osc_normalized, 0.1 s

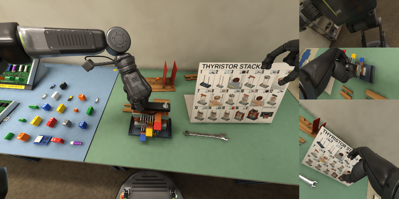R 404 -405 317, 0 0 -100, 100 0 0, 62, tips 15 8 124, 23 85 125, 6 85 126, -10 41 66, -21 39 59. L 357 50 197, 1 1 -100, 82 57 1, 2, tips 23 -35 105, 19 -57 104, 6 -47 70, -10 -40 61, -21 -39 55. Base. Head 0 48. Camera 102 0 563, 62 0 -79, 0 -100 0

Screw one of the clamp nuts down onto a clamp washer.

[0.000, 0.000, 0.000, 0.000, 0.000, 0.000, -0.30, 0.000, 0.000, 0.000, 0.000, 0.000, 0.000, 0.000, 0.000, 0.000, 0.000, 0.000, 0.000, 0.000, 0.000, 0.000, 0.001, -0.001, 0.003, -0.002, 0.003, -0.306, 1.00, 0.000, 0.000, 0.000, 0.000, 0.000, 0.000, 0.000, 0.000, 0.000, 0.000, 0.000, 0.000, 0.000, 0.000, 0.000, 0.000, 0.000, 0.000, 0.000, 0.000]
